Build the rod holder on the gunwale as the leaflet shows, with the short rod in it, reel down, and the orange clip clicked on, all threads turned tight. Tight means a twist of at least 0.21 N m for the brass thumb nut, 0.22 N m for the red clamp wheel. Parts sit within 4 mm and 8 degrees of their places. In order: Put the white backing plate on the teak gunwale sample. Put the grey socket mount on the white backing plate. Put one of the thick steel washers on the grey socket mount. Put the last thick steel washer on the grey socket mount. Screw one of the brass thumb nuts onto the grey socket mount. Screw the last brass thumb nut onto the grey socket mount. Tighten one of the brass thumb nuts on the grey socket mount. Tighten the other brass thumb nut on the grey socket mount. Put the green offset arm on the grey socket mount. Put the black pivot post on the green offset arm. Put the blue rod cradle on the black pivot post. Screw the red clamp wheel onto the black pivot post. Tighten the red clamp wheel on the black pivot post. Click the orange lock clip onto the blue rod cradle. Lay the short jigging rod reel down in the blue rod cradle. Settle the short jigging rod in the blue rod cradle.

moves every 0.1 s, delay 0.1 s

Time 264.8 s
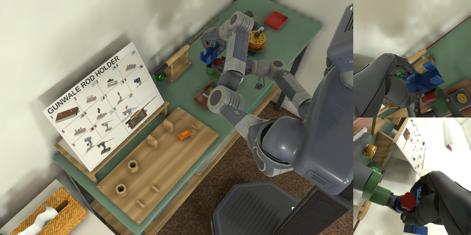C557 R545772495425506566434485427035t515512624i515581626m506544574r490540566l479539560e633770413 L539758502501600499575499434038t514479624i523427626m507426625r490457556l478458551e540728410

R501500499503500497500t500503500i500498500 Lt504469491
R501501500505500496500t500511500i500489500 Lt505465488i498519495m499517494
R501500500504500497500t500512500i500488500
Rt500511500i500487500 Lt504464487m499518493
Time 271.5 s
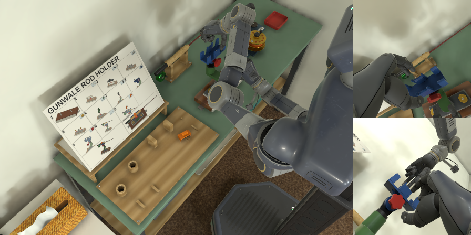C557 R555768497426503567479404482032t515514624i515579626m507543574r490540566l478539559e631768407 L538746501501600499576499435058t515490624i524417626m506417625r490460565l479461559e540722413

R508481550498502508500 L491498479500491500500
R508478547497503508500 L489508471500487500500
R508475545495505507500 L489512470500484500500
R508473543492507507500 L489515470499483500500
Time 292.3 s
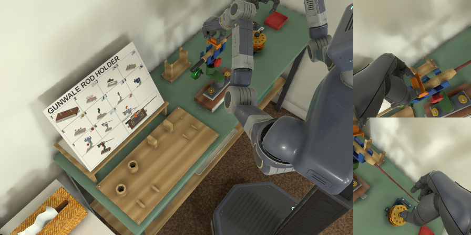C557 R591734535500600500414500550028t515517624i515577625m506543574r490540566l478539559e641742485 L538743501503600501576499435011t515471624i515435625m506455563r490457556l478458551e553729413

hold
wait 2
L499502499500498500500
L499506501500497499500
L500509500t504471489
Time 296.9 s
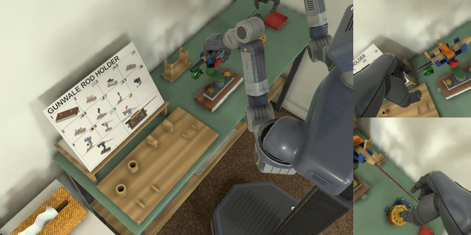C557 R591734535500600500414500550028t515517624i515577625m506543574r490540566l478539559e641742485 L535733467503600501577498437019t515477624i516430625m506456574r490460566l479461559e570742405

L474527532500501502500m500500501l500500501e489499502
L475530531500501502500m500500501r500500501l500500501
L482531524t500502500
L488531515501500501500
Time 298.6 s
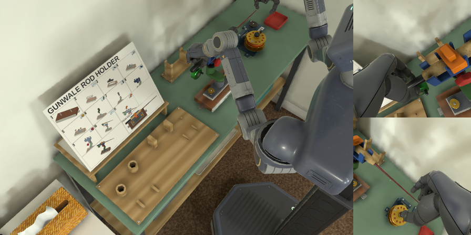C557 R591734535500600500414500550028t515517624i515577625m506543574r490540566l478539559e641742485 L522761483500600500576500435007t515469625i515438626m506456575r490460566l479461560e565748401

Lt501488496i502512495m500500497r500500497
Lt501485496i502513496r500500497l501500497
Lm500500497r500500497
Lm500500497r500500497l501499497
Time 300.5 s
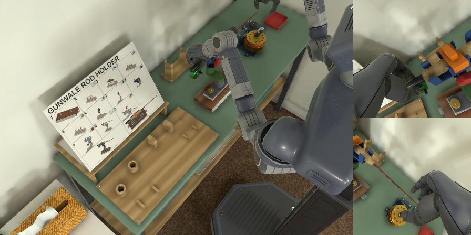C557 R591734535500600500414500550028t515517624i515577625m506543574r490540566l478539559e641742485 L522761483500600500576500435005t515467624i516440625m507455562r490458556l478459551e565748401

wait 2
Lt501493498i501506498
Lt499500500i500501500
Lt500502500i500499500
Lt500503500i500498500
Lt501503500i500496500
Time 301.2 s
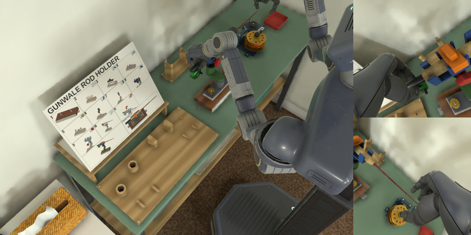C557 R591734535500600500414500550028t515517624i515577625m506543574r490540566l478539559e641742485 L522761483500600500576500435008t515470624i516438625m507455562r490458556l478459551e565748401

Lt500507500i499491500m500500502r500501502l500501501
Lt500511500i499488500m500503504r500503503l501503503
Li500491500m500502508r500502506l501502505
Li500495500m500502508
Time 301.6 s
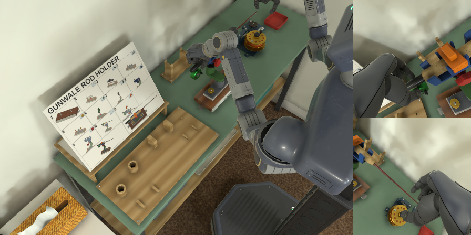C557 R591734535500600500414500550028t515517624i515577625m506543574r490540566l478539559e641742485 L522761483500600500576500435021t515478624i515428625m507457565r490460558l478461553e565748401

Lm500500506r500500503
Lm500499504r500500502l500499503
Lr500500502l500500504
L500493499r500500502l500500502
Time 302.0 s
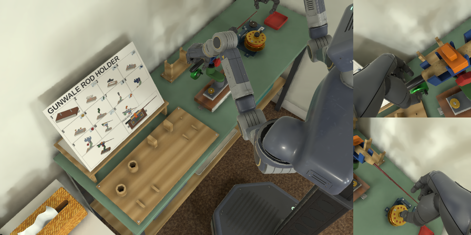C557 R591734535500600500414500550028t515517624i515577625m506543574r490540566l478539559e641742485 L522761483500600500576500435025t515482624i515425625m507457573r490460562l478461556e565748401

L500483499r500500502l500500501
L502472495r500500502l501500501
L506463488
L512462478
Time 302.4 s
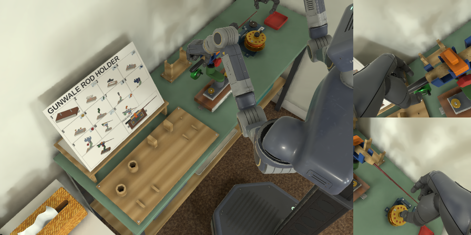C557 R591734535500600500414500550028t515517624i515577625m506543574r490540566l478539559e641742485 L522754483500600500576500435026t515482624i515425625m507456574r490460565l478461559e565745403

L519468466
L523475459
L524479457499500500500e513507493
L520485463
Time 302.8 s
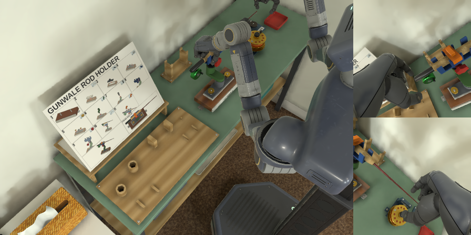C557 R591734535500600500414500550028t515517624i515577625m506543574r490540566l478539559e641742485 L531739468500600501576501436026t515482624i515425625m507456574r490460566l479461560e569747402

L514490473
L508494484e508500499
L503497493e507498501
L501499497
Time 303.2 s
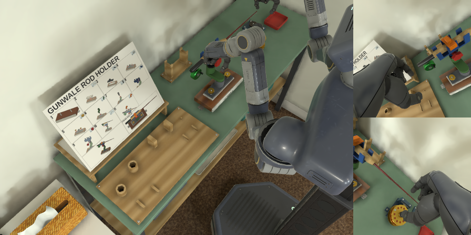C557 R591734535500600500414500550028t515517624i515577625m506543574r490540566l478539559e641742485 L537735458500600500576500436026t515482624i515425625m507456574r490460566l479461560e572748401

hold
hold
hold
hold
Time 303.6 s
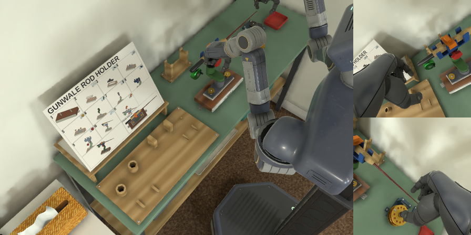C557 R591734535500600500414500550028t515517624i515577625m506543574r490540566l478539559e641742485 L537735458500600500576500436026t515482624i515425625m507456574r490460566l479461560e573747401

hold
hold
hold
hold
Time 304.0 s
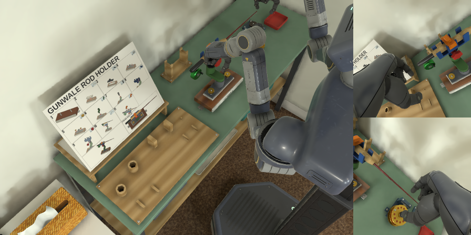C557 R591734535500600500414500550028t515517624i515577625m506543574r490540566l478539559e641742485 L537735458500600500576500436026t515482624i515425625m507456574r490460566l479461560e573747401

done
